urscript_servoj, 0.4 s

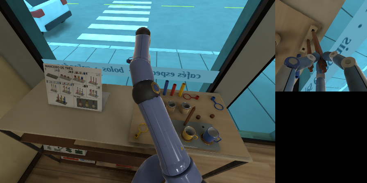R joints -42 56 -64 44 48 85 3, 674 207 242, 25 0 -97, 97 0 25, 9, tips 0 -12 147, 11 6 148, -12 5 147. Torso joints 573. Base. Camera 21 161 699, 69 9 -72, 12 -99 0
servoj([-0.7267, 0.9710, -1.1178, 0.7613, 0.8340, 1.4751, 0.0491])
rq_move(239)
set_thumb([0.000, -0.012, 0.147])
set_index([0.011, 0.006, 0.148])
set_middle([-0.012, 0.005, 0.147])
set_torso([0.573])
set_base([0.000, 0.000, 0.0000])

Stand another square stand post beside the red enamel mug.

servoj([-0.9408, 0.7763, -1.2503, 1.1302, 0.7538, 1.4217, -0.0981])
rq_move(255)
set_thumb([0.000, -0.007, 0.145])
set_index([-0.001, 0.001, 0.142])
set_middle([0.000, 0.000, 0.142])
set_torso([0.572])
set_base([0.000, 0.000, -0.0001])
